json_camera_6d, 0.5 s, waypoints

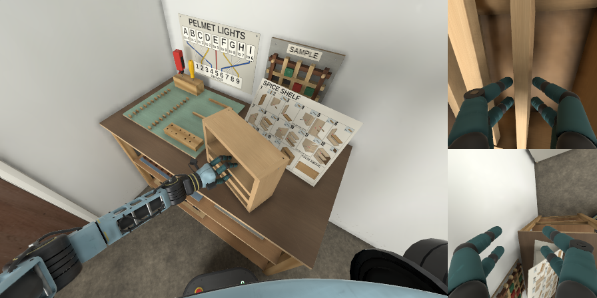R 614 -42 412, 31 36 88, -61 79 -10, 62, tips 19 -39 131, 19 39 131, -19 39 131, -19 -39 131. L 24 63 675, 82 -32 47, 15 -68 -72, 29, tips 19 23 131, 19 -23 131, -19 -22 131, -19 23 131. Base. Head -10 52. Camera 700, 0 -61 -79
{"right": {"position": [0.614, -0.042, 0.412], "rotation": [0.728, 0.504, -0.465, -0.609, 0.787, -0.102], "gripper": 0.062, "thumb": [0.019, -0.039, 0.131], "index": [0.019, 0.039, 0.131], "middle": [-0.019, 0.039, 0.131], "ring": [-0.019, -0.039, 0.131]}, "left": {"position": [0.024, 0.063, 0.675], "rotation": [-0.548, -0.660, 0.515, 0.145, -0.681, -0.718], "gripper": 0.029, "thumb": [0.019, 0.023, 0.131], "index": [0.019, -0.023, 0.131], "middle": [-0.019, -0.022, 0.131], "ring": [-0.019, 0.023, 0.131]}, "base": [0.000, 0.000, 0.000], "head": [-0.175, 0.907]}

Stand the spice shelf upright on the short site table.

{"right": {"position": [0.613, -0.042, 0.411], "rotation": [0.728, 0.503, -0.465, -0.608, 0.787, -0.100], "gripper": 0.062, "thumb": [0.019, -0.039, 0.131], "index": [0.019, 0.039, 0.131], "middle": [-0.019, 0.039, 0.131], "ring": [-0.019, -0.039, 0.131]}, "left": {"position": [-0.064, 0.104, 0.635], "rotation": [-0.546, -0.660, 0.515, 0.143, -0.680, -0.719], "gripper": 0.029, "thumb": [0.019, 0.023, 0.131], "index": [0.019, -0.022, 0.131], "middle": [-0.019, -0.023, 0.131], "ring": [-0.019, 0.022, 0.131]}, "base": [0.000, 0.000, 0.000], "head": [-0.177, 0.908]}
